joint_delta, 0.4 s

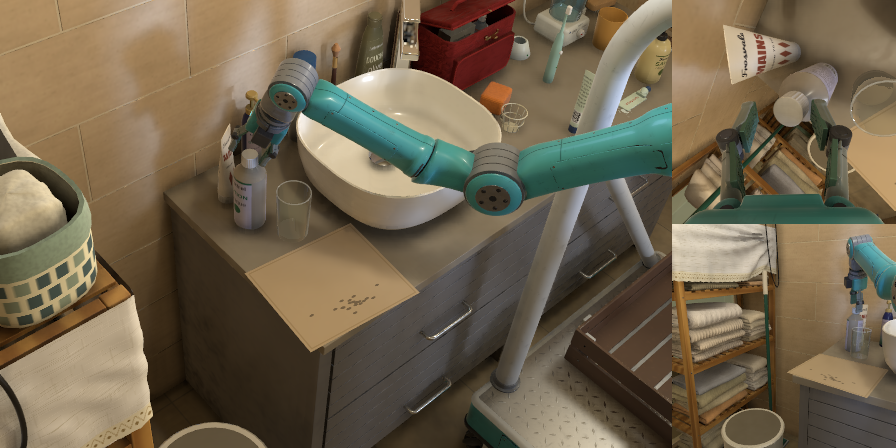R joints 55 51 62 -10 -89 -93, 749 -716 193, 8 -43 -90, -57 72 -39, 54. Camera 1556 333 1340, -50 -49 -71, -75 66 7

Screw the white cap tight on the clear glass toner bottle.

R555556398700464826495
